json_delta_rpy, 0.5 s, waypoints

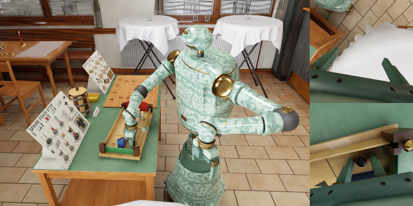R 483 -35 39, 1 0 -100, 60 80 0, 42. L 337 422 199, 0 0 -100, 0 100 0, 110. Base. Camera 843 975 942, -39 -77 -51, -89 46 -2

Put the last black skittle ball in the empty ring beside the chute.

{"right": {"position": {"x": -2.1, "y": -6.3, "z": 38.0}}, "left": {"position": {"x": -0.1, "y": 0.0, "z": 0.1}}, "base": {"forward": 0.0, "left": 0.1, "turn_left": 0.0}}
